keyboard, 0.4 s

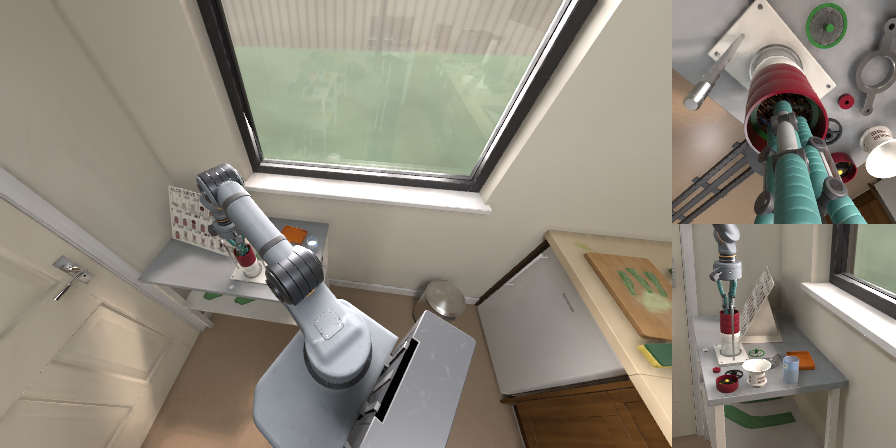R -408 808 566, 0 100 0, 15 0 99, 11. Base. Camera 991, 0 75 67, 100 0 0

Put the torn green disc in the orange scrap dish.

> r28 x3
